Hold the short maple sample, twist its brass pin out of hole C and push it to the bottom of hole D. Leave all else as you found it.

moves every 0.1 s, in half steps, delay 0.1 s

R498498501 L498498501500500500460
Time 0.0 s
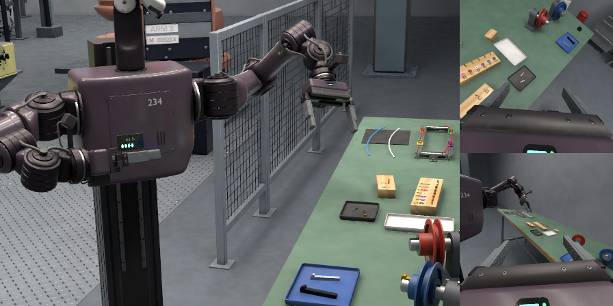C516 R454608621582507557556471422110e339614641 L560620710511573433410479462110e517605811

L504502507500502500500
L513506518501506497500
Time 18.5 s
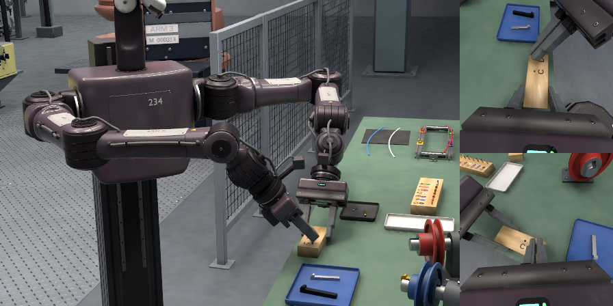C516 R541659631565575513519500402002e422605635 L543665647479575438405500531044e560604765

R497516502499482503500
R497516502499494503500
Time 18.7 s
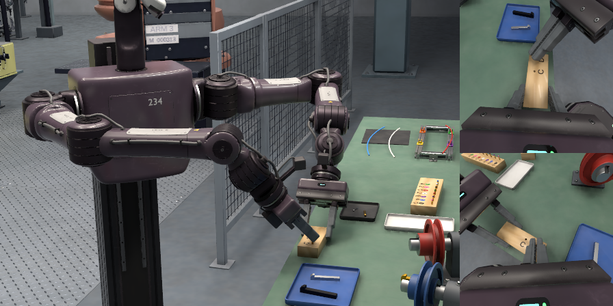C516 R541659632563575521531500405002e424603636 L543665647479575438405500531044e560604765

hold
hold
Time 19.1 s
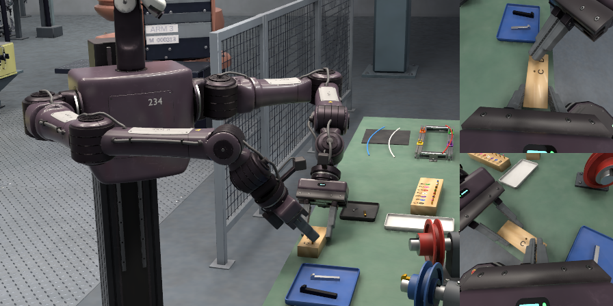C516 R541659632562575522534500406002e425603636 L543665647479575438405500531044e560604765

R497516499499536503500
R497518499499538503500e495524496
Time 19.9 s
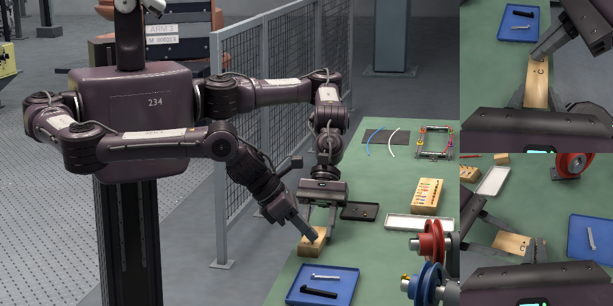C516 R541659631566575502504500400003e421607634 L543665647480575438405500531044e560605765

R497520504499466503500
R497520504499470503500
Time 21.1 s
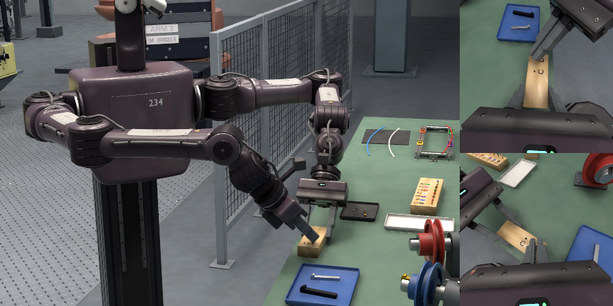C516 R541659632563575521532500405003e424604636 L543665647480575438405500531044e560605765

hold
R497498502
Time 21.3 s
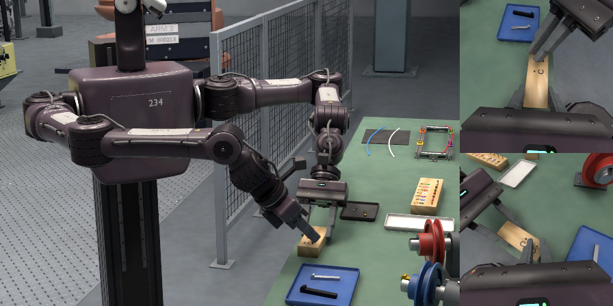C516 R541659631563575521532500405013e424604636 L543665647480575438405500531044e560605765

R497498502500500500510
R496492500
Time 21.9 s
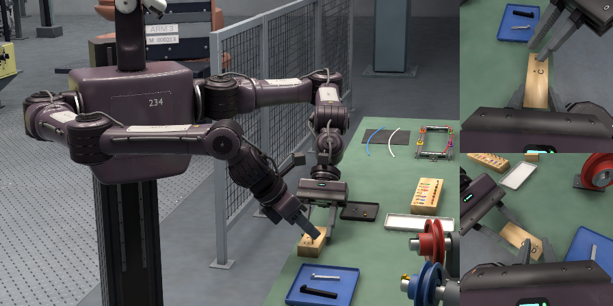C516 R540656631562575521532500405023e424602636 L543665647480575438405500531044e560605765

R488480500
R493490499
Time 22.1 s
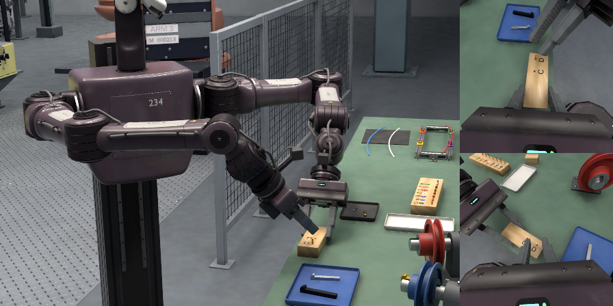C516 R539653631563575521532500405023e422601635 L543665647480575438405500531044e560605765

hold
R498498501
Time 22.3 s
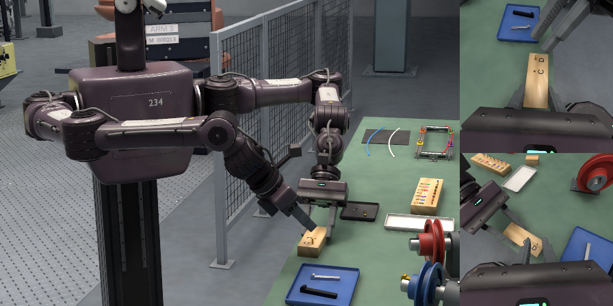C516 R539652631563575521532500405023e422600635 L543665647480575438405500531044e560605765

hold
L497508504
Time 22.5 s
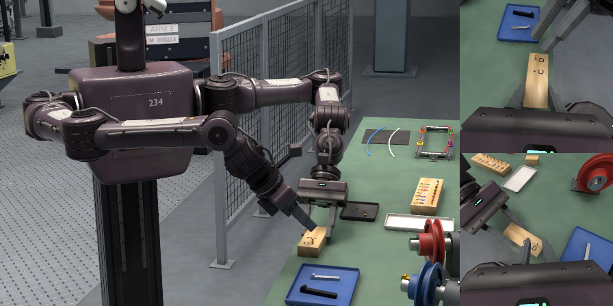C516 R539652631562575521532500405023e422600635 L543665647480575438405500531044e560605765

R493488499 L497502502500500500500
R486474496 L498494501498500501500
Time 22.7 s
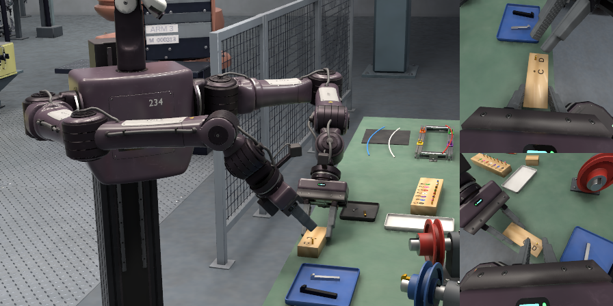C516 R539651631562575521532500405023e422600635 L543665647479575438405500531044e560605765

R475454493 L499484503
R467442494 L501472506
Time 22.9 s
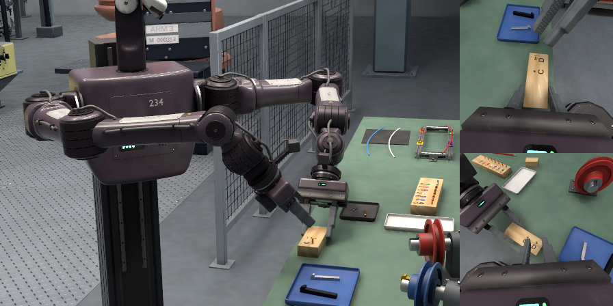C516 R537648630562575521532500405023e421599634 L543665647479575437405500531044e560605765

R461434492 L508458523
R460438490 L521452541
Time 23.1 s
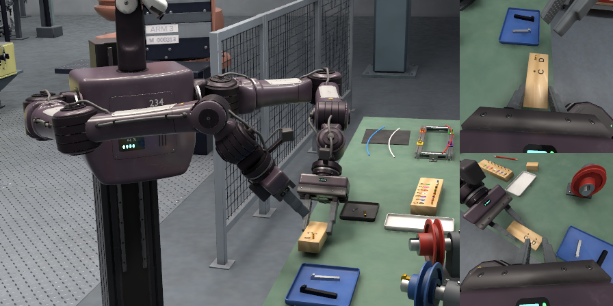C516 R535643629563575521532499405023e417596633 L544663647479575437405500531044e560604766

R464444493 L535458563498498501500
R469454494 L545468580498496501500e463500569
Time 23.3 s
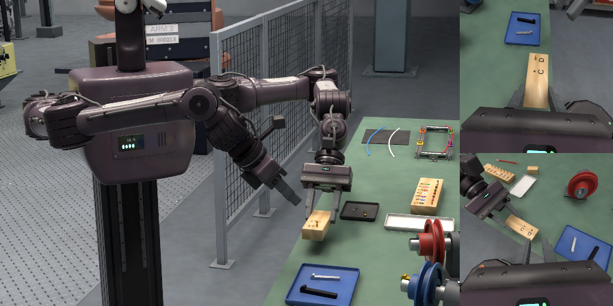C516 R529634627563575521532499405023e414593632 L547656653479575437405500531044e558604771

R476466495 L551478586500494500500
R485480497 L551486586500494500500
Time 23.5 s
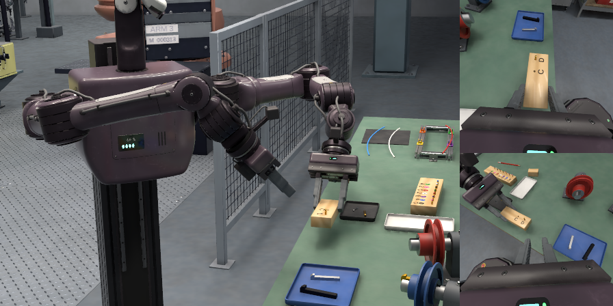C516 R527630627563575521532499405023e411590631 L553653663480574436404500529044e554603779

R492492498 L549492587500494500500
L549492587500494500500
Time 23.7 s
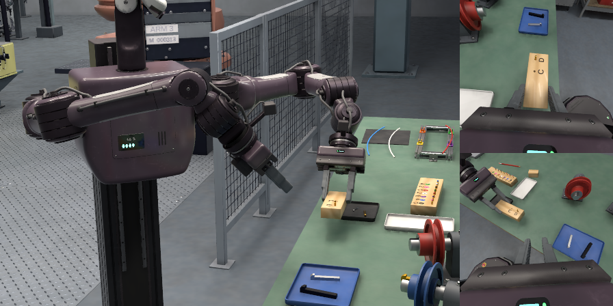C516 R526628626563575521532500405023e410589631 L559652672482574436404500527044e549603787

L552494588500494500500e459502546
R497500502 L552496588502494499500
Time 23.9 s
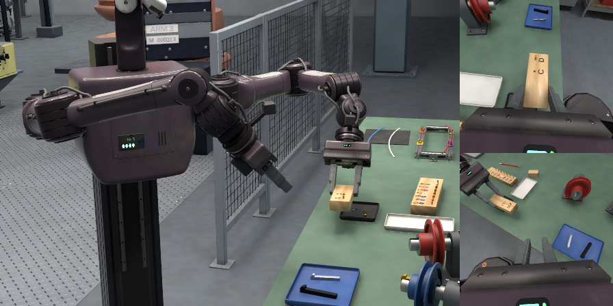C516 R525628626562575521532500405023e410589631 L564652682484574435403500524044e543603794

L552498588500496500500
L552500588500496500500
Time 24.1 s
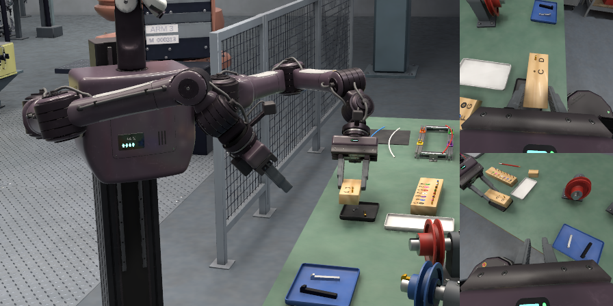C516 R526628626562575521532500405023e410589631 L570652691485575435403500522044e538603798

L552500588500494500500
L549502587500494500500e478490517
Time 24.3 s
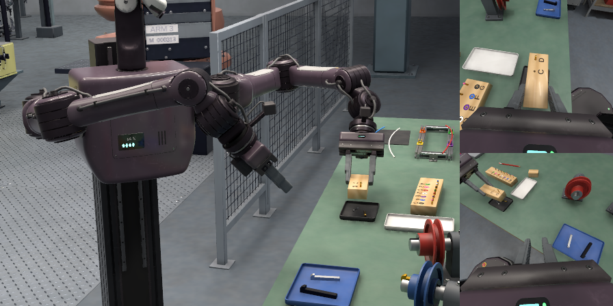C516 R525628626562575521532500405023e410589631 L577652701486574435402500521044e534601801

L549504587500494500500e484490512
L552508588502494499500e491486505
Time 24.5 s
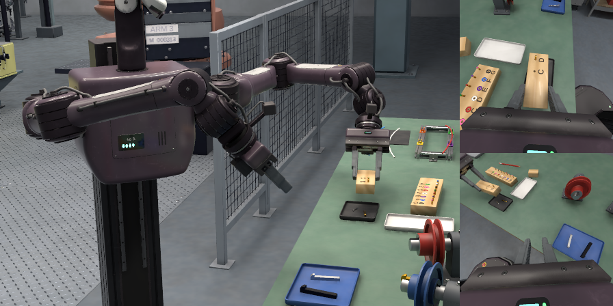C516 R525628626562575521532500405023e410589631 L582652711487574434402500518044e531600804

L552512588502494499500e496476500
L547516584500494500500e499476498
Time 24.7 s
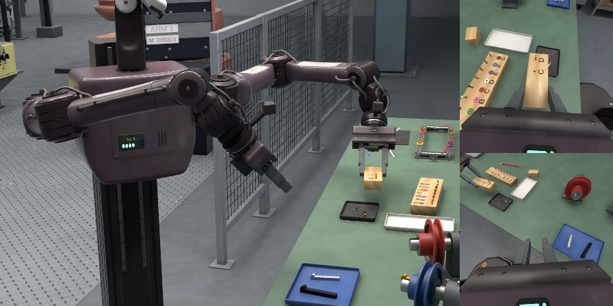C516 R525628626562575521532500405023e410589631 L587653718489575434401500517044e530598805

L542522575e509486492
L535530563
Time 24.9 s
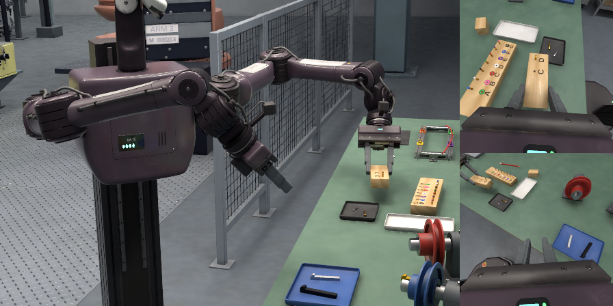C516 R526628626562575521532500405023e410589631 L593655727490574434401499515044e529596805

L524538542
L511538524
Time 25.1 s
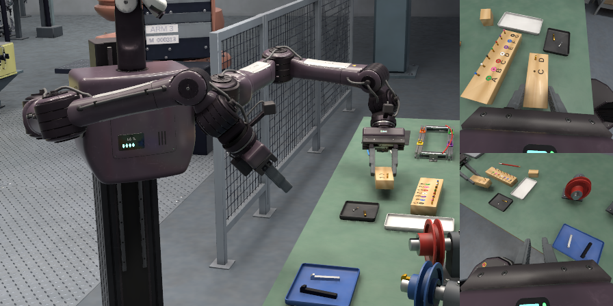C516 R526628626562575521532500405023e410589631 L598659735490574434401499514044e530595804

L501528511
L497516504
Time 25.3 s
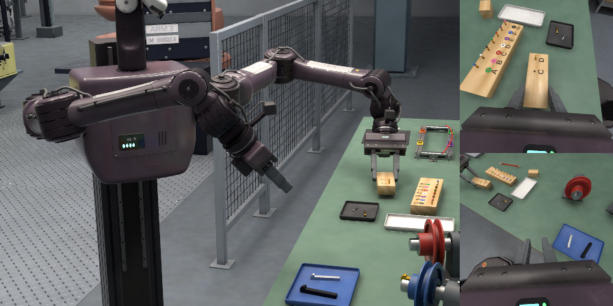C516 R526628626562575521532500405023e410589631 L599664737490575434401499514044e531595803

L498506501
hold
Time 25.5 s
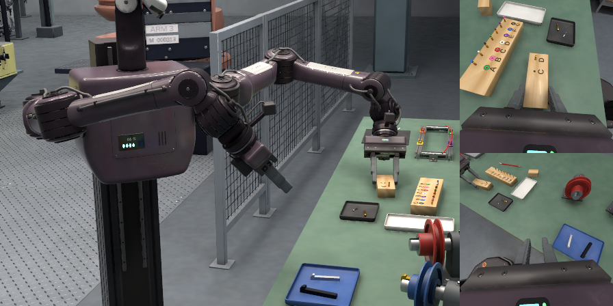C516 R525628626562575521532500405023e410589631 L599665737490575434401500514044e532595803

hold
L498500501500500500516
hold
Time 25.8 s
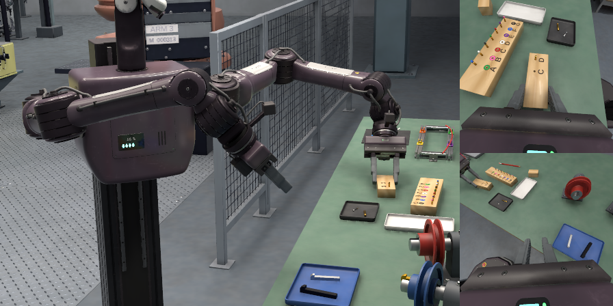C516 R525628626562575521532500405023e410589631 L599665737490575434401500514044e532595803

hold
hold
hold
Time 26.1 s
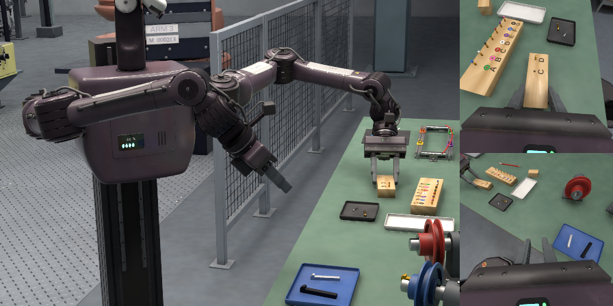C516 R525628626562575521532500405023e410589631 L599665737490575434401500514046e532595803

hold
L496496500499500498510
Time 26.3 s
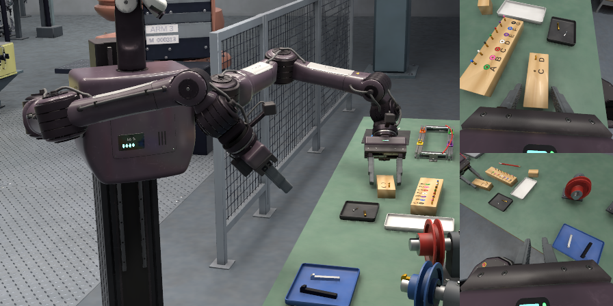C516 R526628626562575521532500405023e410589631 L599666737490575434401500514060e532595803

L496484505
L499470510500500500500
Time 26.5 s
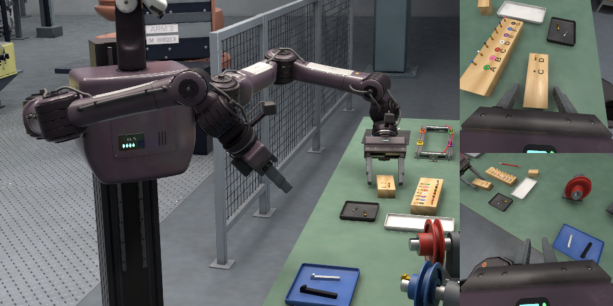C516 R526628626562575521532500405023e410589631 L599665737491575434401500514070e531595803

L500446521
L502426531
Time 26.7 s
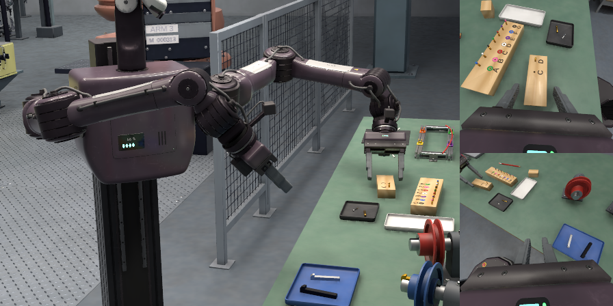C516 R525628626562575521532500405023e410589631 L599661739491575434401500514070e531594803

L503414542
L504416544e496436484
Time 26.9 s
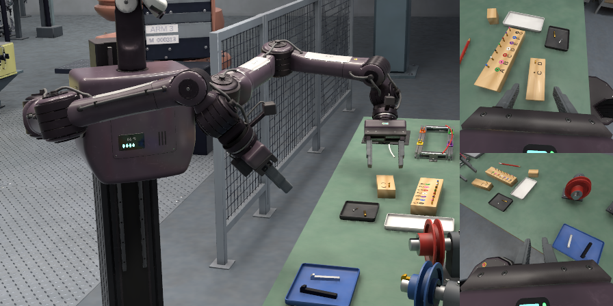C516 R526628626562575521532500405023e410589631 L600652743491575434401500514070e530590803

L502436536e496440481
L499460523e497456483
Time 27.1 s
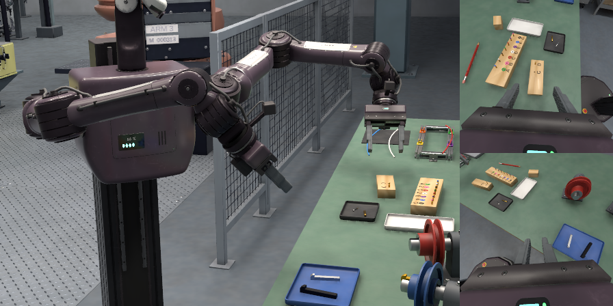C516 R525628626562575521532500405023e410589631 L600644748491575434401500514070e529583802

L500480512
hold
